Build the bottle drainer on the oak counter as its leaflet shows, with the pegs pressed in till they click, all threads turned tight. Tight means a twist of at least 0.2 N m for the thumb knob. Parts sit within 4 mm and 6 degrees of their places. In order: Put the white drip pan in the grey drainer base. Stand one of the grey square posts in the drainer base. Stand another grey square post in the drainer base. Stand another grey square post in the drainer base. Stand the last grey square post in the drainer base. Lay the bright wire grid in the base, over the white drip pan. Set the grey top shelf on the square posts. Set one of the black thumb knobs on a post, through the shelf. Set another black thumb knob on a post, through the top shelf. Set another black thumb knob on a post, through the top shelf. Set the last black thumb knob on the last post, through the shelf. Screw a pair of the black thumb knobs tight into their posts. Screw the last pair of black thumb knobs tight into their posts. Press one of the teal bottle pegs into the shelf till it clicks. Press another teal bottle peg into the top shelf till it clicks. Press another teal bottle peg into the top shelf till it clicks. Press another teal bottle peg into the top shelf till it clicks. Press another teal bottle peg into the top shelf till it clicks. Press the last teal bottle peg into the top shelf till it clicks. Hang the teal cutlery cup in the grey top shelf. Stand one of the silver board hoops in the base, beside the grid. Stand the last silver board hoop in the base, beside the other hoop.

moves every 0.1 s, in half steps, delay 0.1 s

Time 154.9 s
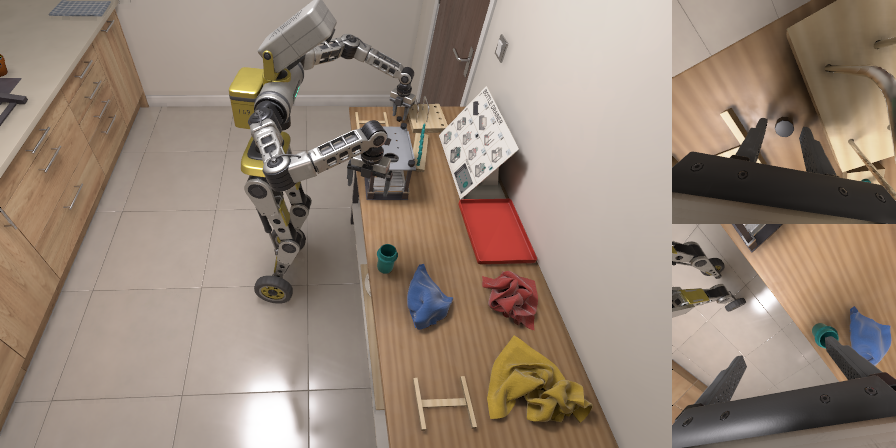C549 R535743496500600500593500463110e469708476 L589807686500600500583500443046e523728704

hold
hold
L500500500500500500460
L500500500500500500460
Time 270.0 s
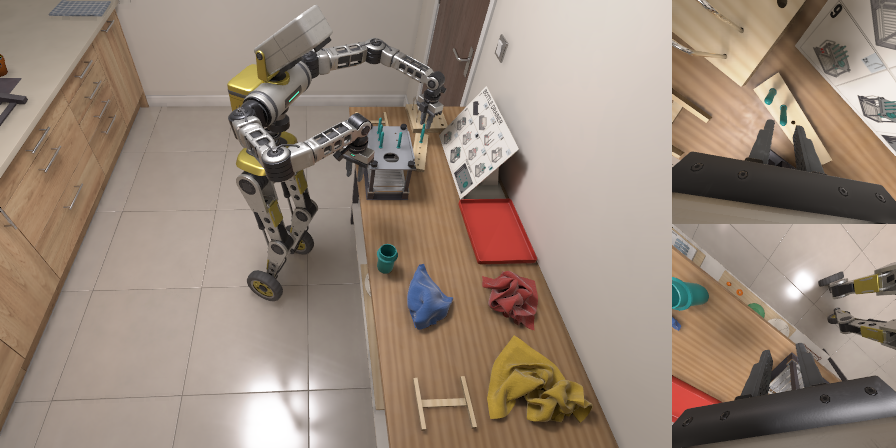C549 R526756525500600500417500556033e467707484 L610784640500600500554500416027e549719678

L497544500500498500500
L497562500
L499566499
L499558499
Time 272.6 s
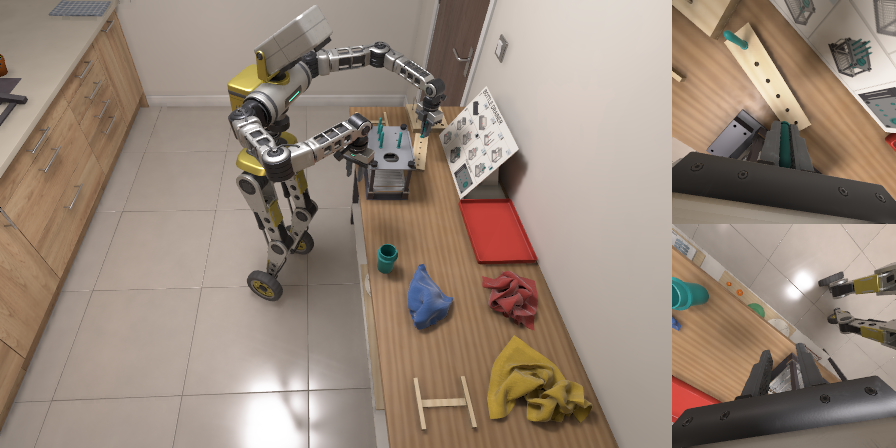C549 R526756525500600500417500556033e467707484 L602772610501600500553499415011e553714664

L442428436
L433432443501502501500
L421440449
L414450453
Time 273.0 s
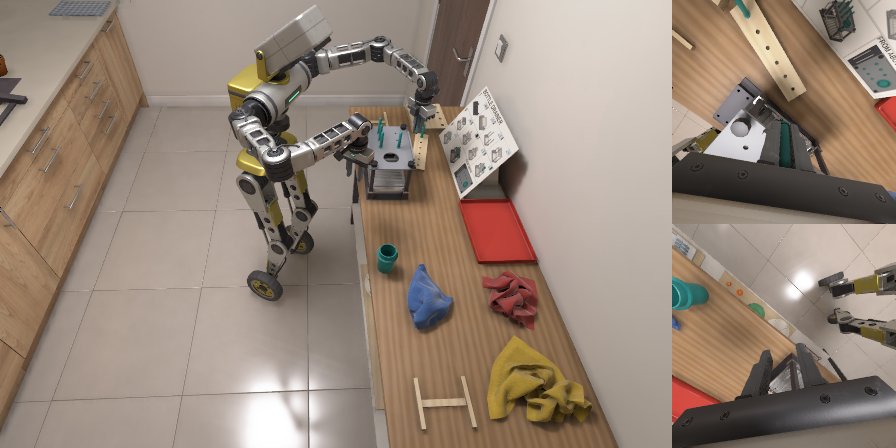C549 R526756525500600500417500556033e467707484 L587758598501600500553500415011e553707661

L417476465e496480499
L429504476499502501500
L455528487
L479536496
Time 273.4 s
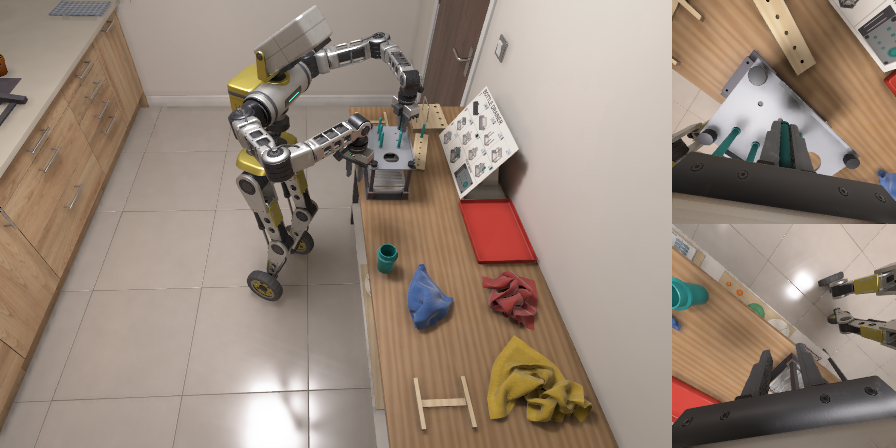C549 R526756525500600500417500556033e467707484 L573757592501600500552500414011e553705661

L493526499
hold
hold
hold
L500504500
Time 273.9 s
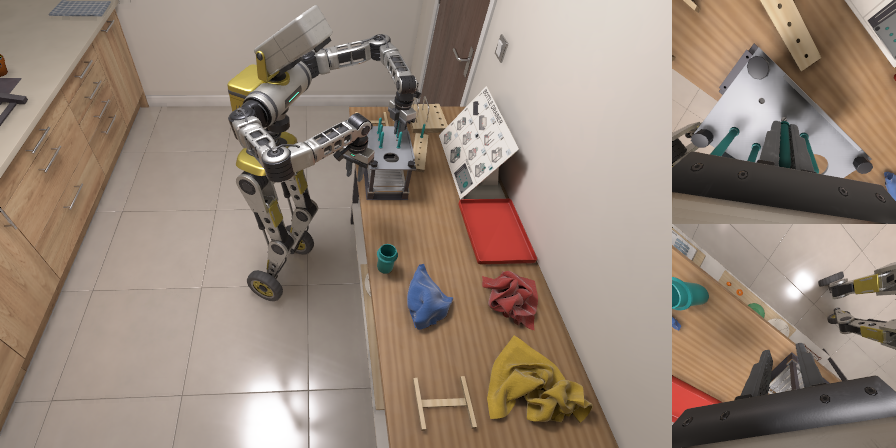C549 R526756525500600500417500556033e467707484 L572760592500600500552500414011e553706662

L500508500
L500512500
L500512500
L500512500
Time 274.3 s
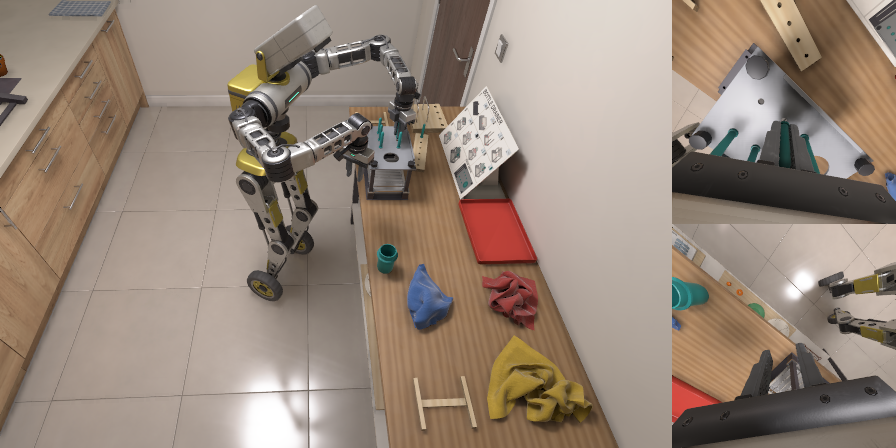C549 R526756525500600500417500556033e467707484 L572761592500600500552500414011e553707662

L500510500
L500508500
hold
hold
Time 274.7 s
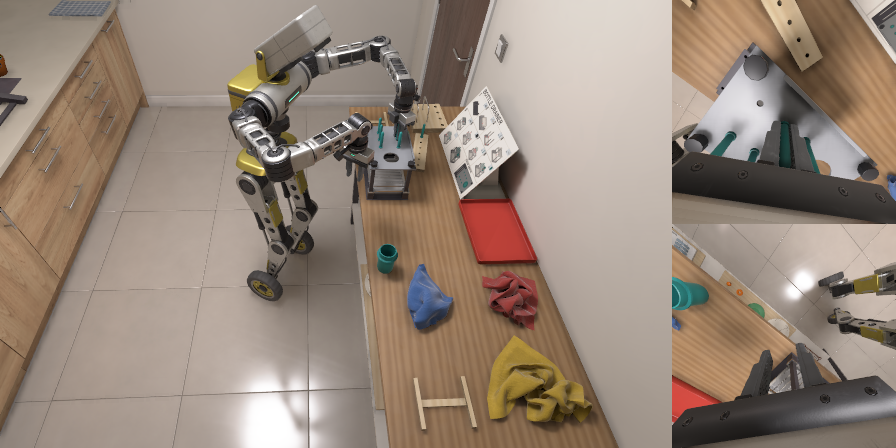C549 R526756525500600500417500556033e467707484 L572763592500600500552500414011e553708662

hold
L501510499
L501516499
L501520499
L501522499
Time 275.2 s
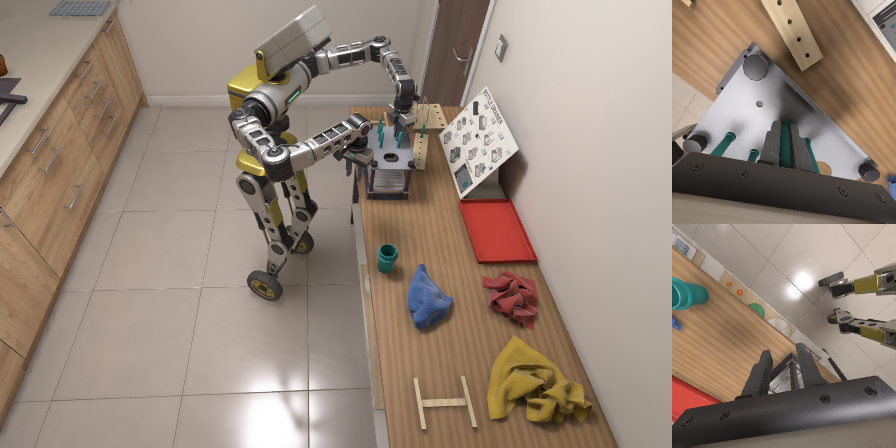C549 R526756525500600500417500556033e467707484 L572764592500600500552500414011e553708662

L500516500
L500504500500500500512
L501500499
hold
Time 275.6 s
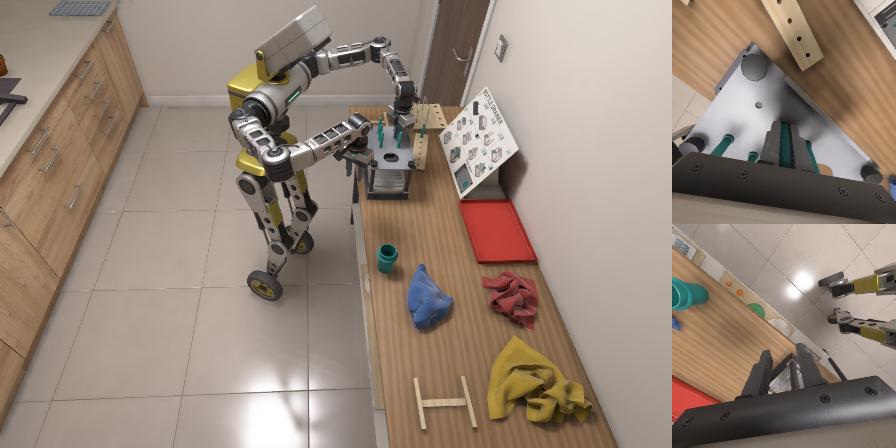C549 R526756525500600500417500556033e467707484 L572765592500600500552500414022e553709662

hold
hold
L500500500
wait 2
L500478500
L500454500e496474499
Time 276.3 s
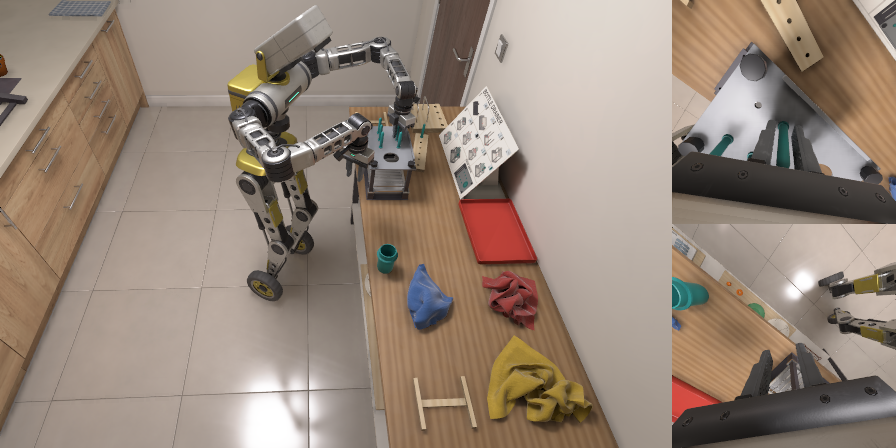C549 R526756525500600500417500556033e467707484 L572765592500600500552500414023e553709661

L499434499
L499428501
L506436511
L516454524
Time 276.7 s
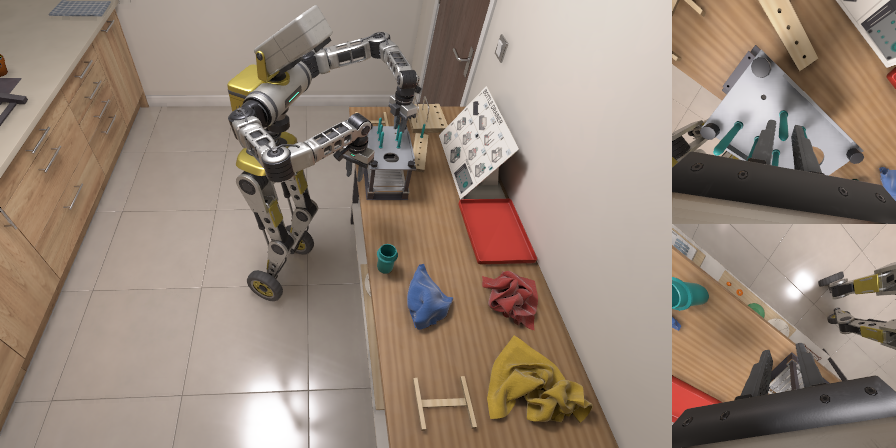C549 R526756525500600500417500556033e467707484 L572753592500600500552500414023e552703661

L533488546
L546518567500498500504
L555540581e490520554
L557550582e488524553
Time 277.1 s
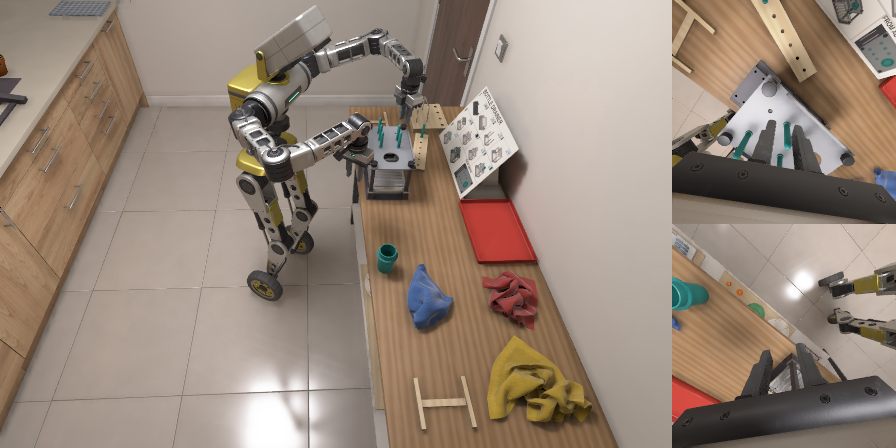C549 R526756525500600500417500556033e467707484 L578749601500600500552500415027e551704667

L557556582e489528545
L555558581e489528540
L555558581500498500500e489526534
L554560580e491522527
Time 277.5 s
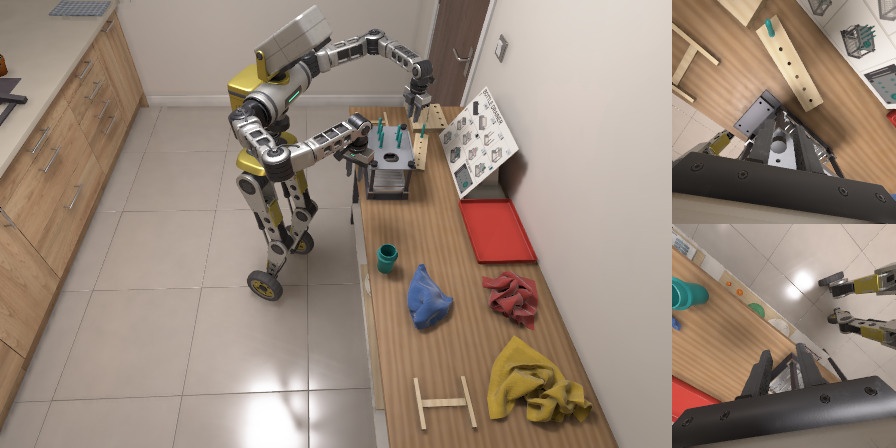C549 R526756525500600500417500556033e467707484 L590760618500600500553500415027e549709677

L554560580501498499500e492526523
L555558578e493524516
L554558577
L549554573500498500500
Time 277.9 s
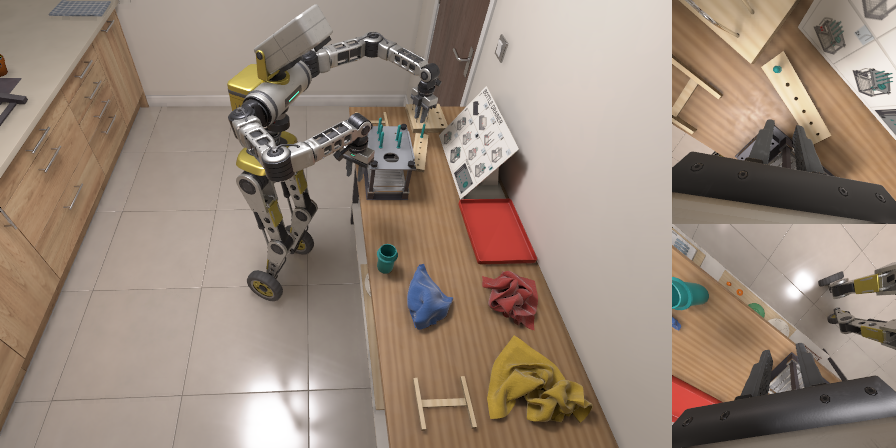C549 R526756525500600500417500556033e467707484 L603775638500600500554500416027e547716682

L541544559
L529532542
L514516520
hold
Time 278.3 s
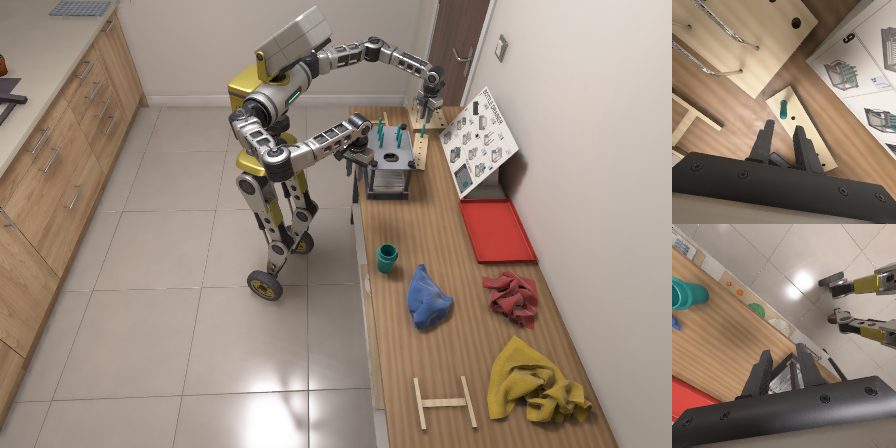C549 R526756525500600500417500556033e467707484 L611784649499600500554500416027e547719682

hold
L500498500
hold
L500512500
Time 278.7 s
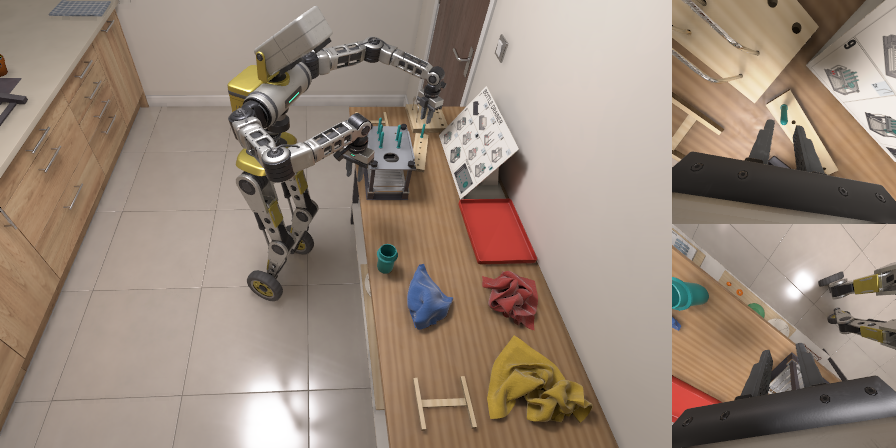C549 R526756525500600500417500556033e467707484 L611783649500600500554500416027e547719682

L501532499
L501552499
L500564500
L500564500
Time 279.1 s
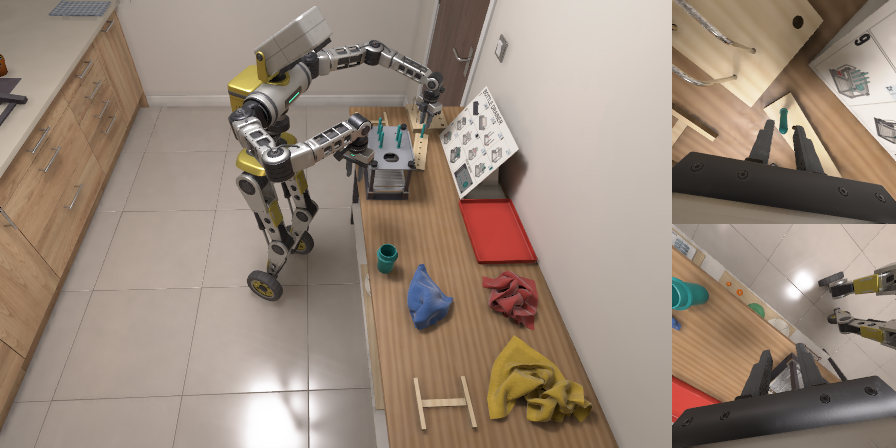C549 R526756525500600500417500556033e467707484 L611791649500600500554500416027e548722681

L500550500e505516489
L500538500e504510490
L500532500
L500524500
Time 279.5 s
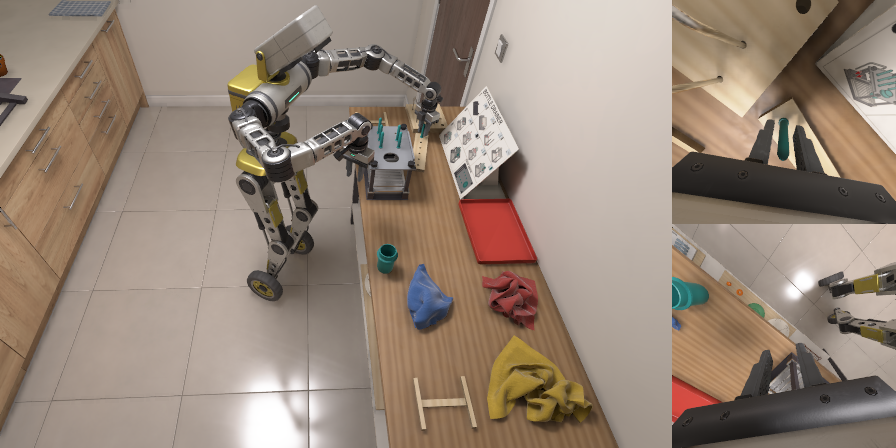C549 R526756525500600500417500556033e467707484 L611802649500600500554500416027e549726678

L500512500
hold
hold
L500498500500500500473
hold
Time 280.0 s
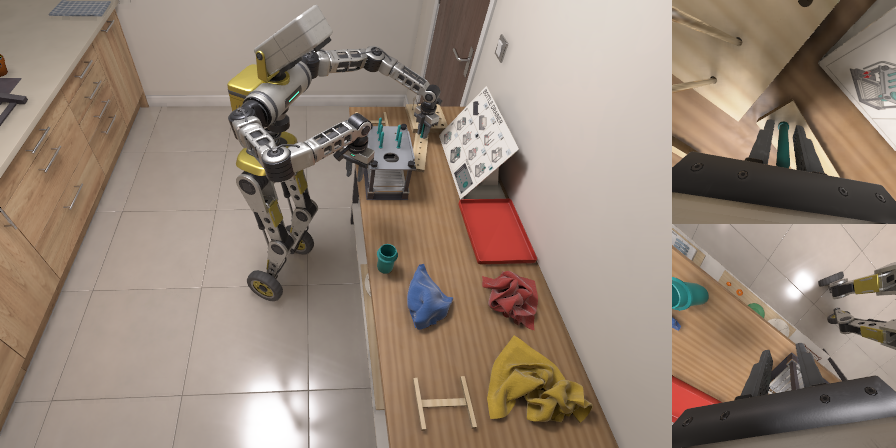C549 R526756525500600500417500556033e467707484 L611804649500600500554500416027e549727678

hold
hold
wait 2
L500478500
L496454499
